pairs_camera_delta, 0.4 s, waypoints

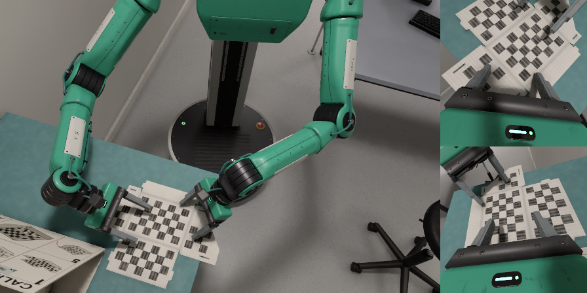R -212 196 855, 75 49 45, -27 84 -47, 80. L -80 195 892, -65 59 48, -37 -80 47, 90. Camera 879, 9 -53 -84

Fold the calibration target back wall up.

R: position x=-3 y=-1 z=-1 | L: position x=+13 y=-43 z=+38 rotation rx=+0.8 ry=+0.3 rz=-0.1 grip=-1
